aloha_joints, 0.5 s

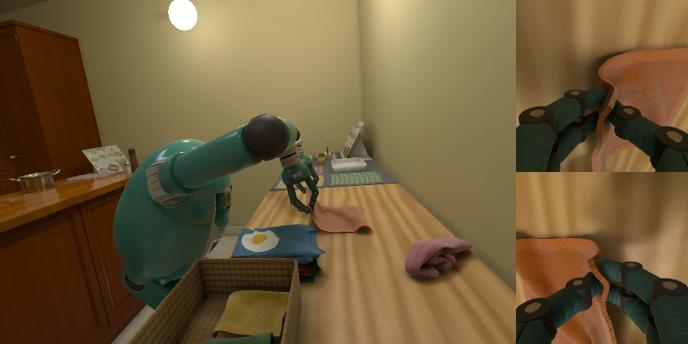R joints 133 52 -81 122 89 -86 -79, 444 -29 864, 27 0 -96, -96 1 -27, 0, tips 0 -7 146, 12 6 147, -12 6 148. L joints 134 92 -94 137 -85 60 71, 438 167 860, 25 -28 -93, 97 -1 26, 0, tips 0 9 146, 12 -4 147, -12 -3 147. Torso joints 320. Base. Camera 512 -887 1156, -24 95 -18, 97 22 -12
[2.337, 1.609, -1.632, 2.383, -1.486, 1.046, 1.244, 0.00, 0.000, 0.009, 0.146, 0.012, -0.004, 0.147, -0.012, -0.003, 0.147, 2.319, 0.900, -1.420, 2.131, 1.559, -1.496, -1.386, 0.00, 0.000, -0.007, 0.146, 0.012, 0.006, 0.147, -0.012, 0.006, 0.148, 0.320, 0.000, 0.000, 0.000]

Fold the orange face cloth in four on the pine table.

[2.379, 1.621, -1.674, 2.400, -1.350, 1.078, 1.211, 0.00, 0.000, -0.010, 0.137, 0.012, 0.010, 0.140, -0.012, 0.010, 0.141, 2.297, 0.900, -1.384, 2.146, 1.682, -1.497, -1.389, 0.00, 0.000, 0.012, 0.137, 0.012, -0.007, 0.141, -0.012, -0.011, 0.140, 0.320, 0.000, 0.000, 0.000]
